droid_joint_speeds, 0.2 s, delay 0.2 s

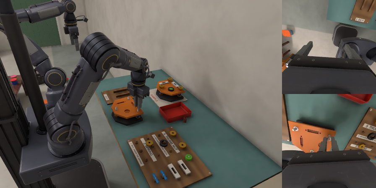R joints -9 28 16 104 -30 62 20, 422 -96 88, 0 0 -100, 37 -93 0, 14. L joints -3 -28 -12 104 -26 99 -7, 203 382 276, 0 0 -100, 10 -100 0, 110. Torso joints 430. Base. Camera 107 -821 663, 35 77 -54, 91 -40 2

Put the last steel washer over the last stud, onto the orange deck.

[0.01, 0.06, -0.03, 0.05, -0.04, -0.10, 0.03, 0.91, 0.00, 0.00, 0.00, 0.00, 0.00, 0.00, 0.00, 0.00, 0.000, 0.000, 0.000, 0.00]
